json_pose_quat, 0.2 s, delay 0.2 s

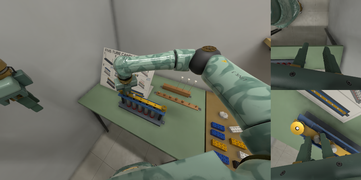R 500 -42 966, 16 -3 -99, 10 -99 5, 21. L 379 283 1118, 0 1 -100, 80 59 0, 35. Base. Camera 141 -16 1380, 66 -14 -74, -21 -98 0
{"right": {"position": [0.500, -0.042, 0.966], "rotation": [0.019, 0.995, 0.053, 0.080], "gripper": 0.021}, "left": {"position": [0.379, 0.283, 1.118], "rotation": [0.001, -0.451, -0.893, -0.003], "gripper": 0.035}, "base": [0.000, 0.000, 0.000]}

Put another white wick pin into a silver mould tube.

{"right": {"position": [0.501, -0.043, 0.980]}, "base": [0.000, 0.000, -0.001]}
